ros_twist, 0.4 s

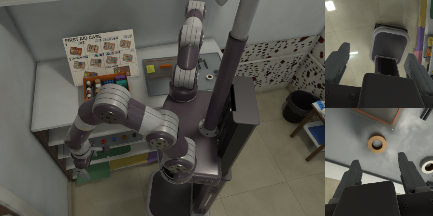R 31 -565 112, 0 1 -100, -66 -76 0, 63. L 419 179 212, 0 0 -100, 0 -100 0, 94. Base. Camera 93 567 1168, 5 -60 -80, -99 -11 2

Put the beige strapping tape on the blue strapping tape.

right_twist: {linear: {x: 0.003, y: 0.004, z: -0.053}, angular: {x: 0.00, y: 0.00, z: 0.01}}
right_gripper: {position: 0.063}
left_twist: {linear: {x: 0.000, y: 0.000, z: 0.000}, angular: {x: 0.00, y: 0.00, z: 0.00}}
left_gripper: {position: 0.094}
cmd_vel: {linear: {x: 0.000, y: 0.000}, angular: {z: 0.000}}
